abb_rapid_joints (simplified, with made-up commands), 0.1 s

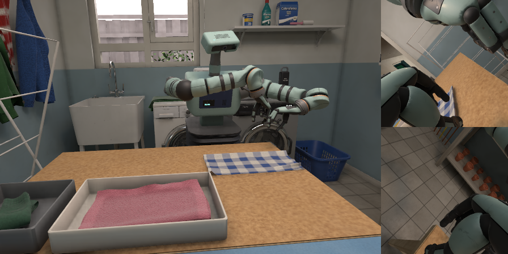R joints 107 19 -62 80 121 -97 21, 463 131 916, 1 -28 -96, -3 96 -28, 20, tips 13 17 105, 13 62 105, 5 36 62. L joints 69 64 -40 86 155 -75 -44, 567 153 911, 2 -47 -88, -3 88 -47, 16, tips 12 -19 104, 13 -59 105, 5 -36 62. Torso joints 130. Base. Camera 1452 -258 1161, -96 8 -25, 9 100 -2
T_ROB_R: MoveAbsJ [107.0,19.1,-61.8,80.3,121.3,-97.1,20.9], v10, fine, tool0;
T_ROB_R: g_MoveTo 20.1;
T_ROB_R: Set_thumb [13.0,16.6,105.0];
T_ROB_R: Set_index [13.2,62.0,105.4];
T_ROB_R: Set_middle [5.4,36.5,62.1];
T_ROB_L: MoveAbsJ [69.1,63.8,-40.1,86.4,154.8,-75.1,-43.7], v10, fine, tool0;
T_ROB_L: g_MoveTo 16.2;
T_ROB_L: Set_thumb [12.5,-18.9,104.3];
T_ROB_L: Set_index [12.5,-59.1,105.3];
T_ROB_L: Set_middle [5.5,-36.3,62.1];
Set_torso [130.1];
Set_base [0.0,0.0,0.0];

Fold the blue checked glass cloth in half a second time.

T_ROB_R: MoveAbsJ [107.0,19.0,-61.8,80.2,121.3,-97.2,20.9], v300, fine, tool0;
T_ROB_R: g_MoveTo 19.6;
T_ROB_R: Set_thumb [13.2,16.5,105.0];
T_ROB_R: Set_index [13.2,62.0,105.3];
T_ROB_R: Set_middle [5.3,36.4,61.5];
T_ROB_L: MoveAbsJ [69.2,63.8,-40.1,86.2,154.8,-75.2,-43.7], v300, fine, tool0;
T_ROB_L: g_MoveTo 16.3;
T_ROB_L: Set_thumb [12.3,-18.8,104.2];
T_ROB_L: Set_index [12.3,-59.2,104.8];
T_ROB_L: Set_middle [5.5,-36.3,62.7];
Set_base [39.9,7.5,0.0];
